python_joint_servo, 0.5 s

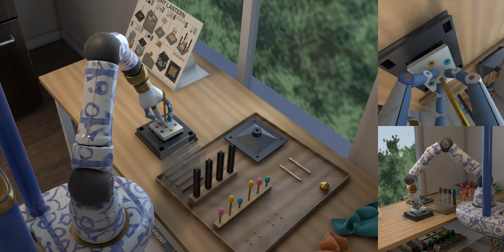R joints -45 40 2 97 -34 55 127, 462 260 79, 25 -38 -89, 47 -75 46, 19, tips 0 -17 145, 15 7 146, -17 9 146. Torso joints 579. Base. Camera -173 -707 1135, 45 58 -68, 79 -61 0
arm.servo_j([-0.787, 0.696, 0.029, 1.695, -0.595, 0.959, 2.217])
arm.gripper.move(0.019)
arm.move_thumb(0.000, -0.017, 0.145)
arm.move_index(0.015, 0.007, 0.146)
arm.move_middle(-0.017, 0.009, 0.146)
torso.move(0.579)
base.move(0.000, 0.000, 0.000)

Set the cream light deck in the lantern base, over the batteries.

arm.servo_j([-0.785, 0.701, 0.024, 1.701, -0.599, 0.947, 2.221])
arm.gripper.move(0.004)
arm.move_thumb(0.000, -0.014, 0.144)
arm.move_index(0.010, 0.006, 0.143)
arm.move_middle(-0.009, 0.005, 0.142)
